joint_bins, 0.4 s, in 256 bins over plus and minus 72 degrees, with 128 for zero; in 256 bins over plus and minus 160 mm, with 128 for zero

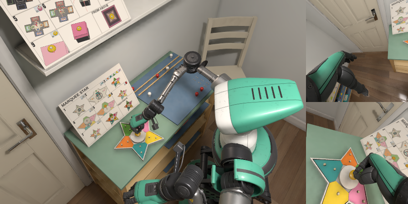R joints 112 41 -106 112 60 -57 63, 537 -51 71, 1 1 -100, 94 33 1, 0, tips 12 42 123, 17 48 125, 6 44 64, -10 41 57, -22 41 51. L joints 138 78 -67 107 92 -115 37, 378 372 427, 0 0 -100, -99 -16 0, 96, tips 15 12 123, 21 -106 124, 4 -106 125, -13 -107 122, -28 -104 102. Torso joints 182. Base. Camera 317 569 1158, 13 -61 -78, -98 -20 0

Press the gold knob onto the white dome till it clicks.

131 129 131 130 131 125 127 2 127 127 130 127 129 130 128 128 128 128 129 127 128 128 128 129 129 129 129 129 127 128 255 128 128 128 128 128 128 128 128 128 128 128 128 128 128 128 128 128 128 128
